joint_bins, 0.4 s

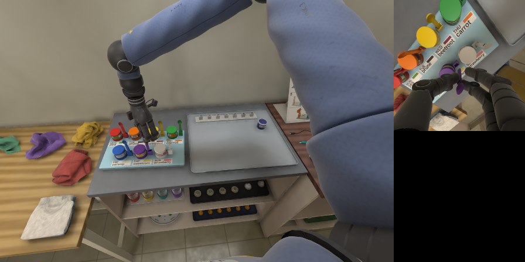R joints 112 12 -119 105 -60 19 -28, 685 61 152, -8 3 -100, -87 -49 6, 3, tips 0 -10 175, 15 21 177, -15 10 174. Torso joints 764. Base. Head -15 46. Camera 136 -24 720, 67 -18 -72, -26 -97 0

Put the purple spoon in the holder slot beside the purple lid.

127 128 127 127 128 127 128 1 128 128 128 128 128 128 128 128 128 128 128 128 128 128 128
